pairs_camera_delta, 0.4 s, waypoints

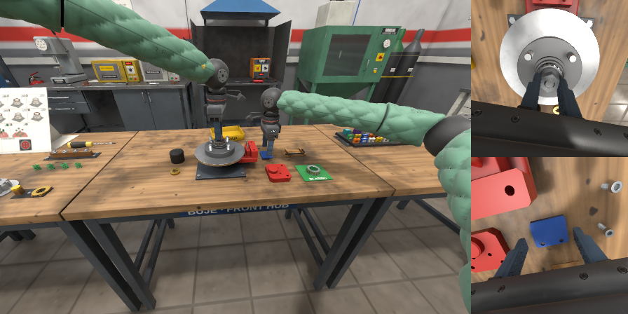R 139 -37 757, 0 85 52, -9 -52 85, 72. L -63 -84 652, 0 85 53, -10 53 -85, 26. Base. Head -6 31. Camera 410, 0 -85 -53

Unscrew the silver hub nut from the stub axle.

R: position x=+0 y=+0 z=+0 | L: position x=+1 y=+0 z=+0 rotation rx=-0.1 ry=-1.0 rz=-0.6 grip=+16 | base forward=+0 left=+0 turn_left=+0.0
